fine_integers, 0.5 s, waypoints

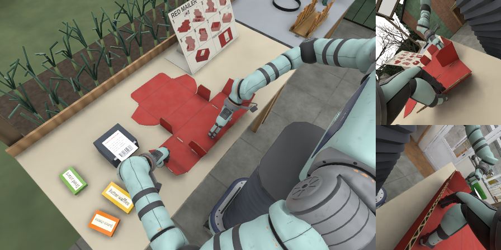R 378 -26 13, 12 1 -99, 1 100 2, 79, tips 13 -6 103, 18 86 105, 3 86 105. L 435 239 52, 3 -17 -98, -14 97 -17, 5, tips 12 -27 105, 18 -43 106, 4 -45 106. Base. Camera 166 457 829, 33 -42 -84, -76 -65 3
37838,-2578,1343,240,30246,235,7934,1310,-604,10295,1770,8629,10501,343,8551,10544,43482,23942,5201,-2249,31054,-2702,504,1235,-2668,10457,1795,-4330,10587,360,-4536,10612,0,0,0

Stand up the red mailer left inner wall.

37789,-2615,331,191,30327,-2,7576,1406,-292,10326,1770,8533,10554,445,8612,10656,43432,23177,6291,-1763,31145,-2528,0,1509,-4605,9725,1635,-2820,9911,376,-3797,10105,0,10,1
